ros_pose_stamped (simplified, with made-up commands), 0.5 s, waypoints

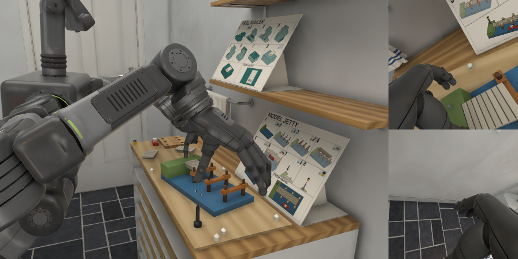R 400 -423 1052, 0 0 -100, 91 -42 0, 96, tips 15 -12 123, 21 106 124, 4 106 125, -13 107 122, -28 104 102. L 463 242 861, -1 3 -100, -89 -46 0, 76, tips 15 -1 125, 24 -92 125, 7 -92 125, -10 -41 63, -22 -40 57. Base. Camera 242 -919 1295, 18 95 -27, 98 -18 0
right_pose: {position: {x: 0.4001, y: -0.4235, z: 1.0525}, orientation: {x: -0.843, y: -0.538, z: 0.000, w: 0.001}}
right_gripper: {position: 0.0960}
right_thumb: {thumb_x: 0.0150, thumb_y: -0.0120, thumb_z: 0.1231}
right_index: {index_x: 0.0211, index_y: 0.1056, index_z: 0.1242}
right_middle: {middle_x: 0.0040, middle_y: 0.1063, middle_z: 0.1253}
right_ring: {ring_x: -0.0125, ring_y: 0.1067, ring_z: 0.1216}
right_little: {little_x: -0.0281, little_y: 0.1044, little_z: 0.1022}
left_pose: {position: {x: 0.4628, y: 0.2418, z: 0.8606}, orientation: {x: -0.855, y: 0.519, z: 0.010, w: 0.009}}
left_gripper: {position: 0.0764}
left_thumb: {thumb_x: 0.0150, thumb_y: -0.0007, thumb_z: 0.1246}
left_index: {index_x: 0.0237, index_y: -0.0919, index_z: 0.1254}
left_middle: {middle_x: 0.0066, middle_y: -0.0923, middle_z: 0.1255}
left_ring: {ring_x: -0.0099, ring_y: -0.0406, ring_z: 0.0629}
left_little: {little_x: -0.0217, little_y: -0.0396, little_z: 0.0565}
base: {forward: 0.0000, left: 0.0000, turn_left: 0.000}

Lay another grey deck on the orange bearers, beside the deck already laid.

right_pose: {position: {x: 0.3993, y: -0.4219, z: 1.0533}, orientation: {x: -0.843, y: -0.538, z: 0.000, w: 0.000}}
left_pose: {position: {x: 0.4658, y: 0.4510, z: 0.8287}, orientation: {x: -0.933, y: 0.360, z: 0.005, w: 0.002}}
left_gripper: {position: 0.0762}
left_thumb: {thumb_x: 0.0151, thumb_y: -0.0007, thumb_z: 0.1245}
left_index: {index_x: 0.0236, index_y: -0.0919, index_z: 0.1252}
left_middle: {middle_x: 0.0066, middle_y: -0.0929, middle_z: 0.1254}
left_ring: {ring_x: -0.0099, ring_y: -0.0408, ring_z: 0.0658}
left_little: {little_x: -0.0216, little_y: -0.0395, little_z: 0.0592}
base: {forward: -0.0001, left: -0.0001, turn_left: 0.000}
